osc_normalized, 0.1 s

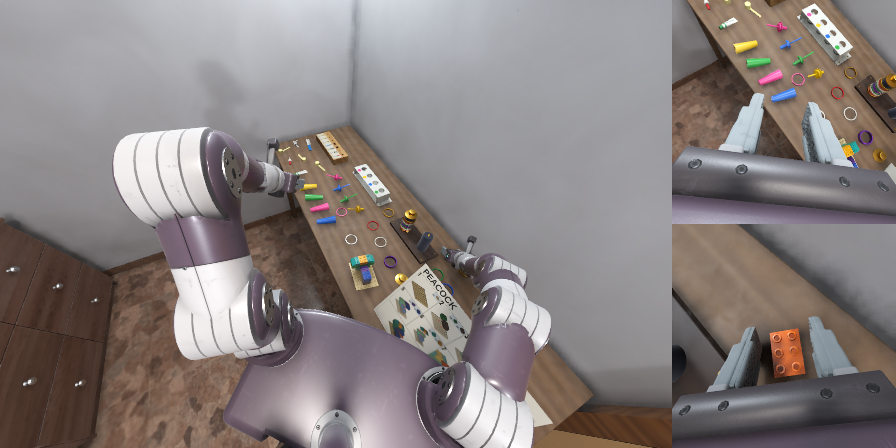R 662 -292 20, 70 10 -70, 14 -99 0, 52. L 462 328 420, 71 0 -70, 0 -100 -1, 43. Base. Camera 12 25 907, 56 20 -80, 34 -94 0

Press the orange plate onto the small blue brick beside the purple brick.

[0.000, 0.000, 0.000, 0.000, 0.000, 0.000, -0.11, 0.000, 0.000, 0.000, 0.000, 0.000, 0.000, 0.09, 0.000, 0.000, 0.000]
